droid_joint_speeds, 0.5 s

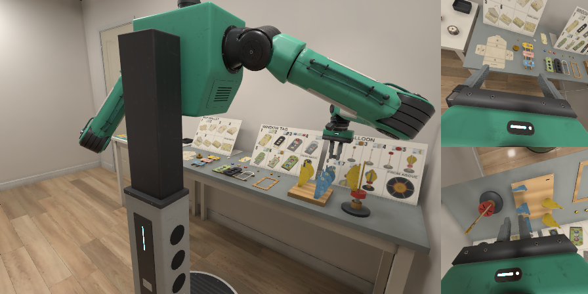R joints 17 64 -28 107 63 -89 34, 483 -450 223, 2 0 -100, 11 99 0, 18. L joints -29 19 59 121 78 -80 145, 330 560 302, 76 -22 -61, -17 -97 15, 110. Torso joints 856. Base. Camera -557 -529 500, 81 53 -26, 55 -83 2

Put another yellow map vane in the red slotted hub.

[0.26, -0.20, -0.37, -0.04, -0.10, 0.05, -1.50, 0.81, 0.00, 0.00, 0.00, 0.00, 0.00, 0.00, 0.00, 0.00, 0.000, 0.000, 0.000, 0.000]
